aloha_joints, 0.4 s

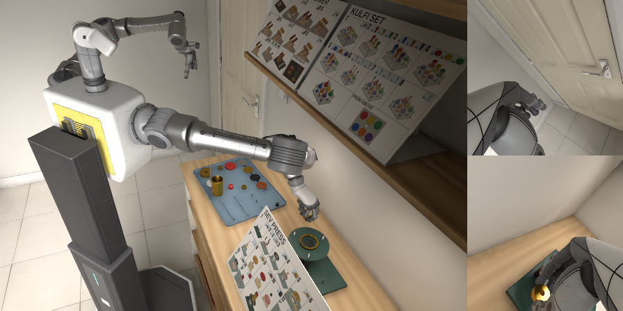R joints 22 90 -56 94 -122 79 -46, 370 -659 134, 0 1 -100, -37 -93 0, 18, tips 16 32 134, 25 67 136, 6 65 135, -11 47 60. L joints 97 47 -71 92 -112 93 -97, 661 82 488, 0 0 -100, -94 -35 0, 104, tips 9 10 133, 25 -112 135, 6 -113 135, -11 -113 131. Torso joints 924. Base. Camera -555 -843 1083, 70 39 -59, 49 -87 1
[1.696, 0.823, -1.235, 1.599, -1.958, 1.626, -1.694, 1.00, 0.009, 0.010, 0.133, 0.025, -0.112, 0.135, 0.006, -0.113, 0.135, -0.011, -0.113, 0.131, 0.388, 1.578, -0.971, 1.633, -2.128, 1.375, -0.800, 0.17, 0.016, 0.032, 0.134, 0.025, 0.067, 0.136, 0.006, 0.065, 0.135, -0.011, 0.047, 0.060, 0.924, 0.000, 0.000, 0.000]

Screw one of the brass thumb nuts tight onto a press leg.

[1.696, 0.822, -1.236, 1.597, -1.959, 1.626, -1.695, 1.00, 0.009, 0.010, 0.133, 0.025, -0.112, 0.135, 0.006, -0.113, 0.135, -0.011, -0.113, 0.131, 0.284, 1.703, -0.985, 1.527, -2.036, 1.174, -0.936, 0.03, 0.016, 0.045, 0.130, 0.024, 0.060, 0.133, 0.006, 0.060, 0.133, -0.011, 0.046, 0.061, 0.924, 0.000, 0.000, 0.000]
